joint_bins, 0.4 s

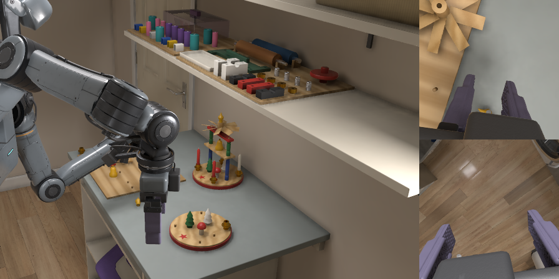R joints 141 -7 133 76 74 57 -147, 540 -374 503, 0 0 -100, 0 -100 0, 94. L joints 6 6 36 107 5 -93 -4, 435 552 127, 30 23 -92, 61 -80 0, 37. Torso joints 608. Base. Camera 617 -1176 1043, 3 91 -41, 100 -1 4

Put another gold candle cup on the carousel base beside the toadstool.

128 128 128 128 128 128 128 255 123 132 167 127 136 125 124 99 128 128 128 128
